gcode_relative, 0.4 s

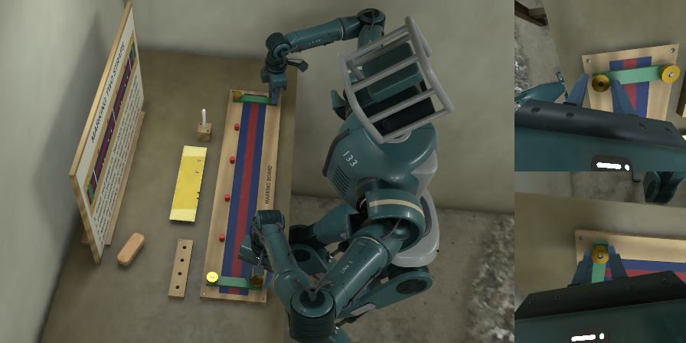R 277 -435 849, 0 0 -100, -23 97 0, 27. L 327 232 851, 7 18 -98, 91 -40 -1, 41. Base. Camera 399 1006 2262, -4 -62 -78, -100 0 5

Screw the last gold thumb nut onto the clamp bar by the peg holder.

T1 G91 G1 X0.0 Y0.1 Z0.0 A-0.6 B0.1 C-47.3 S16.2
T2 G91 G1 X0.6 Y1.4 Z-0.1 A-8.5 B3.5 C-0.3 S18.7
